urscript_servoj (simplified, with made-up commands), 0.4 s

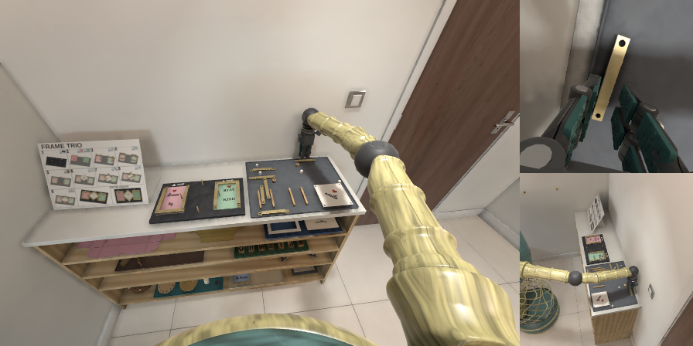R joints 86 27 80 34 98 81 -80, 1024 -405 58, 0 0 -100, -100 5 0, 25. Torso joints 710. Base. Head -9 40. Camera 135 -14 718, 75 -11 -65, -15 -99 0
servoj([1.4988, 0.4648, 1.3919, 0.5867, 1.7091, 1.4051, -1.4015])
rq_move(197)
set_torso([0.710])
set_base([0.000, 0.000, 0.0000])
set_head([-0.1486, 0.7050])

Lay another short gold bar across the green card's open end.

servoj([1.4697, 0.4516, 1.3970, 0.5582, 1.7049, 1.3815, -1.4156])
set_torso([0.715])
set_base([0.000, 0.000, 0.0003])
set_head([-0.1473, 0.7044])
